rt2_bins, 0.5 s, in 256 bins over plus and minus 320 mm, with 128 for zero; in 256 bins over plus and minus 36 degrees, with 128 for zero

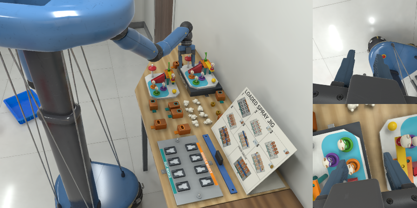R 536 -503 967, -33 -13 -94, -37 93 0, 68. L 389 398 860, 0 0 -100, 4 -100 0, 37. Base. Camera -948 -574 1894, 75 13 -64, 18 -98 1

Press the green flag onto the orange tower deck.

0 82 104 113 128 129 128 0 128 128 128 128 128 128 154 128 128 128
